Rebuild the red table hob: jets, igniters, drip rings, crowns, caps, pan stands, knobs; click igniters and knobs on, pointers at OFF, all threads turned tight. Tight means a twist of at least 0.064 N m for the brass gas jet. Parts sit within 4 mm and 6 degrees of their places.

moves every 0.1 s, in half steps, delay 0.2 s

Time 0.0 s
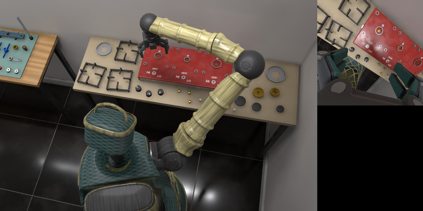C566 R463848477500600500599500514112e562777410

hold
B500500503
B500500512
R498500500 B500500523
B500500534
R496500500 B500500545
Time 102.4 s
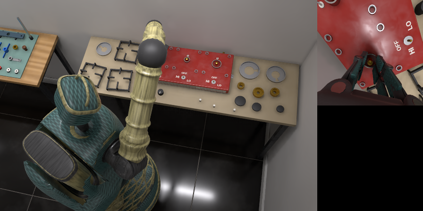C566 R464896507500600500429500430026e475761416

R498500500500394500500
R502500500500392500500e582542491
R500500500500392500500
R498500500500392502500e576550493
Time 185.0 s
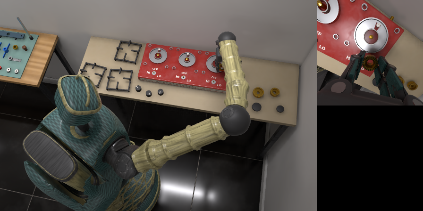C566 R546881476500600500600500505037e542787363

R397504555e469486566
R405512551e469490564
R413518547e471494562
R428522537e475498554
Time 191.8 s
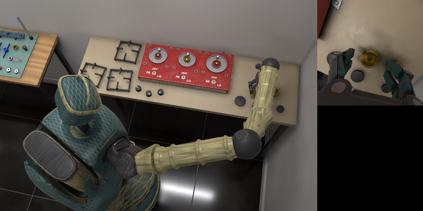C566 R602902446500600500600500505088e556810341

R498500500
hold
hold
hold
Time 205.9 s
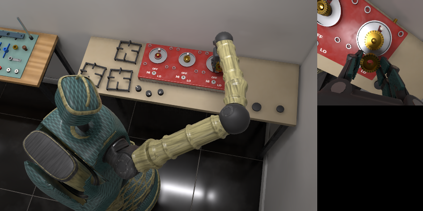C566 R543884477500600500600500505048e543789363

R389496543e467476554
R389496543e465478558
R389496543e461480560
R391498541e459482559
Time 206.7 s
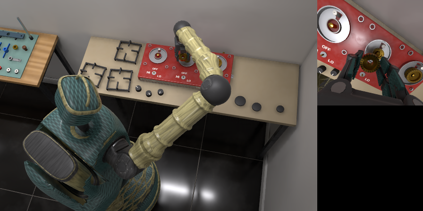C566 R494883495500600499600500505048e525780390

R408510535e455496557
R420512531e459500551
R434512525e467500542
R450510519e476502534
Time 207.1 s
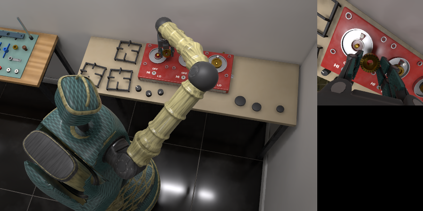C566 R473886503500600499600500505048e515778403

R466508512e484502522
R478508508
R490504504
R496500502
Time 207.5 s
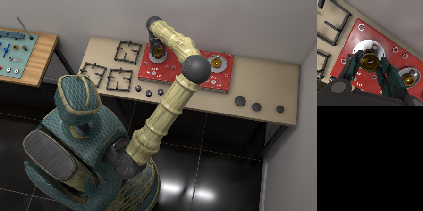C566 R465889506500600500600500505048e511779409

R498500500
hold
hold
hold
hold
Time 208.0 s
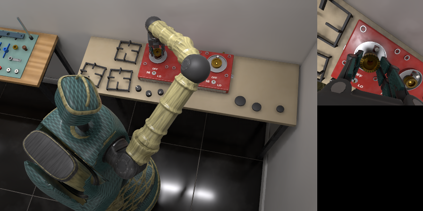C566 R464889506500600500600500505048e510779409

hold
hold
R500500498
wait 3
R500510500
R500520500
R500524500
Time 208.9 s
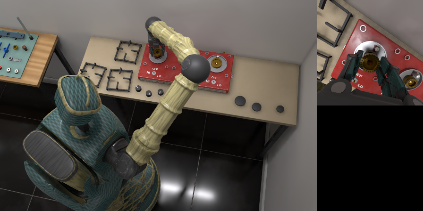C566 R464889506500600500600500505048e510779409

R500522500
R500518498
R500514500
R500508500e504506502
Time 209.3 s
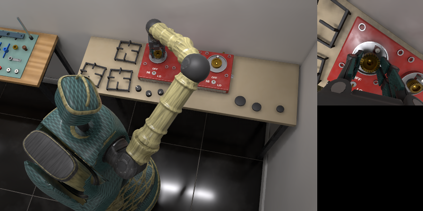C566 R464895506500600500600500505048e510781411

Re504504500
hold
hold
R500498500
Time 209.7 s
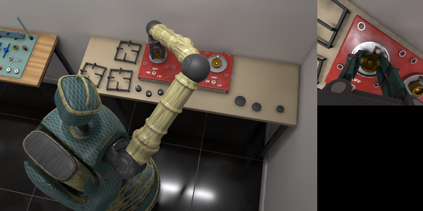C566 R464896506500600500600500505048e511781412

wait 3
R498500500500500500512
hold
R500500500
hold
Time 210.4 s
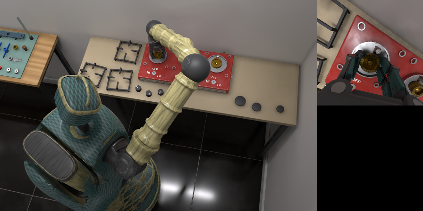C566 R464896506500600500600500505060e511781412

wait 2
R500492500
R500482500
R502470498
R506462496
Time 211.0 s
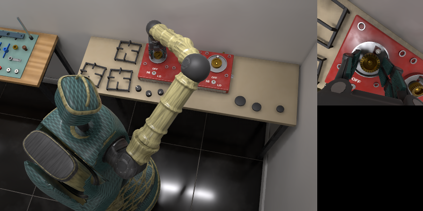C566 R464895506500600500600500505060e510781411

R512452492e508484472
R522446484500500500504e514482462
R538446474e523480450
R552452467500500500507e529484442
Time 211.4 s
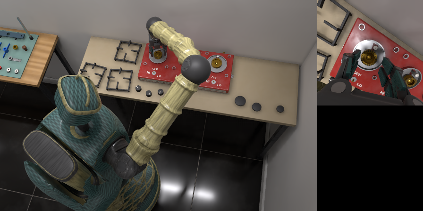C566 R467886505500600500600500506060e512777405

R571460457e539490432
R583470449500500500504e545496425
R591480443e547500421
R593486439498502500504e547506421
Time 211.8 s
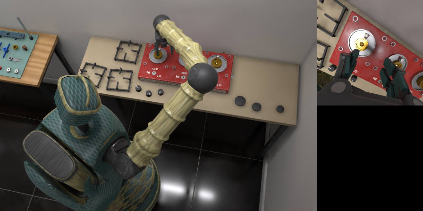C566 R480876496500600500600500506070e520774389

R595492437e547510421
R599498437498500498504e545514419
R601502437e541518419
R599504437500500500504e539522420
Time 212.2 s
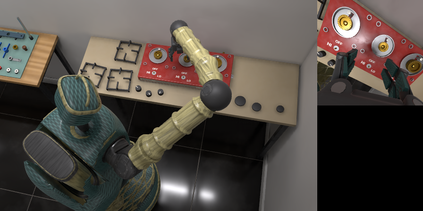C566 R501873483499600500600500505078e531777371

R599506437e537524422
R599510437498500498500e533526426
R599514437498500498503e531530430
R597516439498500498504e529532430
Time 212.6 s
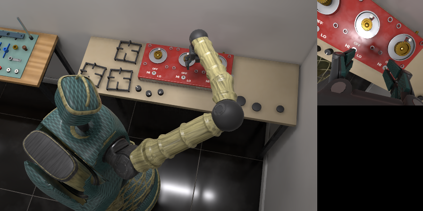C566 R523874469499600501600501505084e540782353

R597520439e527534434
R595526439
R593534441
R589540443e521540448
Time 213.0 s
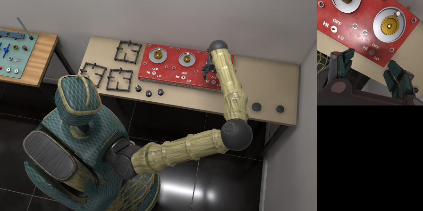C566 R545879455500600500600500505088e546790338

R583546447e523544452
R575550453e518540462
R565554461
R550554467
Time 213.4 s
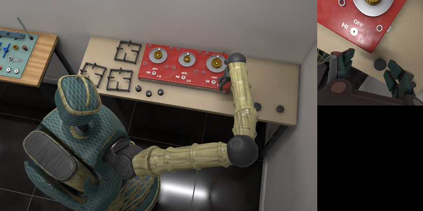C566 R565888442500600500600500505088e551799327

R536548476
R524540484
R514528490
R506520494e506514496
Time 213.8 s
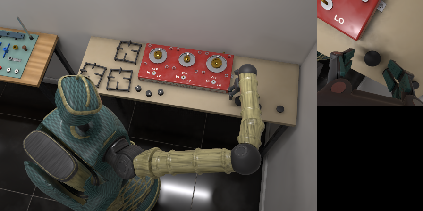C566 R575900436500600500600500505088e553805324

R502512498
R502506500
hold
hold
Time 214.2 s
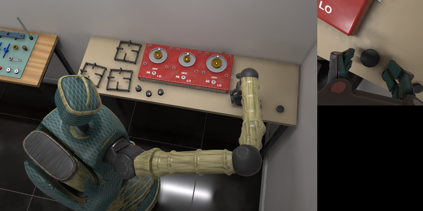C566 R577904435500600500600500505088e554807324

hold
hold
R496514502500500500486
R494528502500500500484
R496530500
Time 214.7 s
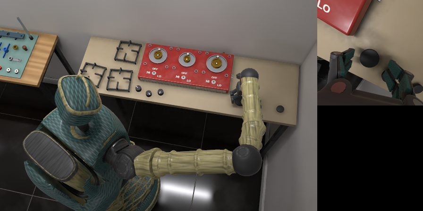C566 R577904435500600500600500505088e554807324

R498526500
R498514500
hold
hold
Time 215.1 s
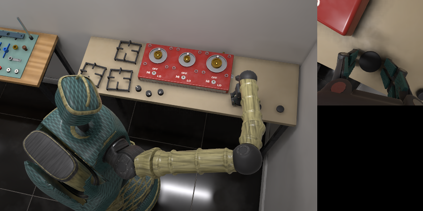C566 R576911435500600500600500505072e555808326

R498498500500500500482
hold
hold
hold
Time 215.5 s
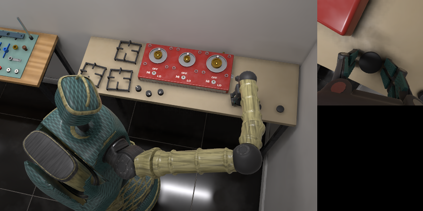C566 R576911435500600500600500505059e555808326

hold
R500498502500500500494
hold
hold
R498498500
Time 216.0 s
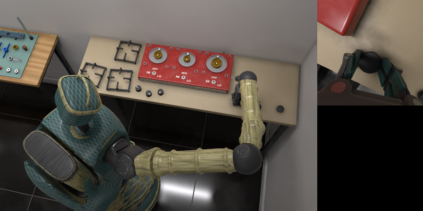C566 R576911435500600500600500505058e555808326

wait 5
R498488502
R498478502
R496464504e496494490
R494450508
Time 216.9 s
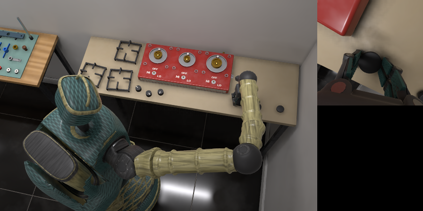C566 R576909435500600500600500505058e554807326

R490438516
R484432530
R473432548500500500500e490470534
R465438564e489470550
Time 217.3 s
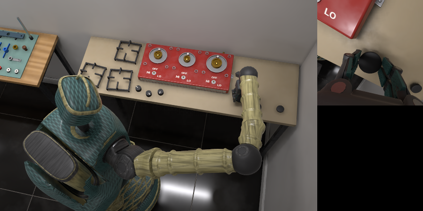C566 R575898438500600500600500505058e552802327

R457450579e487468570
R451462591e485470582
R445476597e483474590
R445486599e481480594
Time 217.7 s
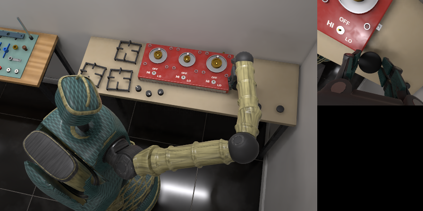C566 R567886453500600500600500505058e549796341

R447498595e483490592
R449508589e483496588
R457516577e485502578
R463518564e487506564
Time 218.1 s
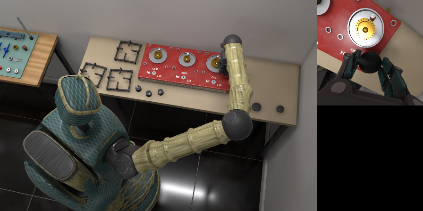C566 R555884474500600499600500505058e545793362

R475518546
R484516528
R492510514
R496504506
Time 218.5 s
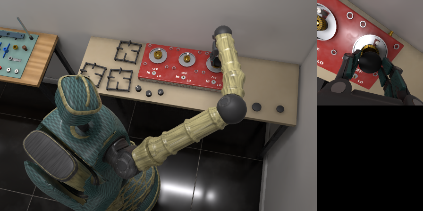C566 R548888487500600500600500505058e543794374

hold
R500500500
hold
hold
